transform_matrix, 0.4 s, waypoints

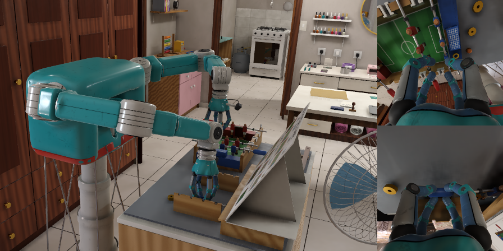R 487 -86 45, 5 -22 -97, 69 -70 19, 21, tips 0 -19 121, 20 0 123, 0 16 123, -15 0 122. L 403 276 155, 0 0 -100, 51 -86 0, 30, tips 0 22 123, 21 0 123, 0 -22 123, -22 0 123. Base. Camera 852 -1131 675, -36 87 -33, 92 39 4
right matrix: 0.720 0.692 0.047 0.487 0.684 -0.696 -0.220 -0.086 -0.120 0.191 -0.974 0.045; gripper: 0.021; thumb: 0.000 -0.019 0.121; index: 0.020 0.000 0.123; middle: 0.000 0.016 0.123; ring: -0.015 0.000 0.122
left matrix: 0.861 0.509 -0.004 0.403 0.509 -0.861 0.003 0.276 -0.002 -0.005 -1.000 0.155; gripper: 0.030; thumb: 0.000 0.022 0.123; index: 0.021 0.000 0.123; middle: 0.000 -0.022 0.123; ring: -0.022 0.000 0.123
base: 0.000 0.000 0.000

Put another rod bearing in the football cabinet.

right matrix: 0.856 0.516 -0.006 0.348 0.505 -0.840 -0.197 -0.017 -0.107 0.166 -0.980 0.044; gripper: 0.007; thumb: 0.000 0.004 0.107; index: -0.017 0.000 0.095; middle: 0.000 -0.020 0.094; ring: 0.018 0.000 0.095
left matrix: 0.861 0.509 -0.004 0.403 0.509 -0.861 0.003 0.277 -0.001 -0.005 -1.000 0.155; thumb: 0.000 0.021 0.123
